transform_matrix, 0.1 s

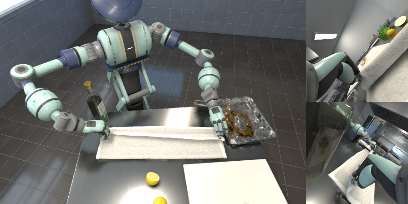R 474 -325 59, 5 20 -98, 28 94 20, 0, tips 19 37 125, 22 52 126, 5 47 126, -13 47 122. L 771 157 62, 66 -5 -75, -64 48 -60, 0, tips 15 -41 124, 21 -55 126, 6 -42 123, -13 -47 121. Camera 1081 -341 842, -62 30 -72, 48 87 -5
right matrix: -0.958 0.283 0.051 0.474 0.287 0.938 0.196 -0.325 0.008 0.202 -0.979 0.059; gripper: 0.000; thumb: 0.019 0.037 0.125; index: 0.022 0.052 0.126; middle: 0.005 0.047 0.126; ring: -0.013 0.047 0.122
left matrix: -0.394 -0.637 0.663 0.771 -0.874 0.484 -0.054 0.157 -0.286 -0.601 -0.747 0.062; gripper: 0.000; thumb: 0.015 -0.041 0.124; index: 0.021 -0.055 0.126; middle: 0.006 -0.042 0.123; ring: -0.013 -0.047 0.121

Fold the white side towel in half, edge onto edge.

right matrix: -0.963 0.266 0.047 0.489 0.270 0.942 0.198 -0.332 0.009 0.203 -0.979 0.088; thumb: 0.020 0.070 0.107; index: 0.018 0.028 0.114; middle: 0.005 0.037 0.120
left matrix: -0.393 -0.654 0.647 0.790 -0.861 0.509 -0.007 0.149 -0.325 -0.559 -0.763 0.088; thumb: 0.020 -0.074 0.107; index: 0.019 -0.034 0.116; middle: 0.005 -0.038 0.120; ring: -0.012 -0.047 0.122
